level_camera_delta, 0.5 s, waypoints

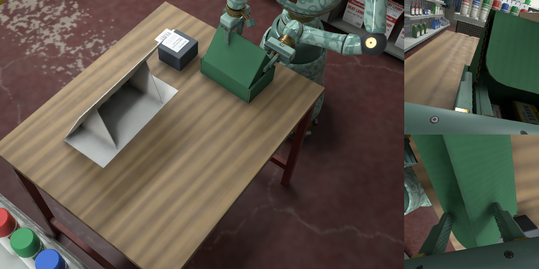R 121 1284 1274, 0 100 1, -67 0 -74, 60. L 237 1352 1183, -62 9 -78, -79 -3 62, 2. Base. Camera 1459, 0 84 55, 100 -1 0

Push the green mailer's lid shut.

R495502495476500522472 L500500500500500500498 B500499500
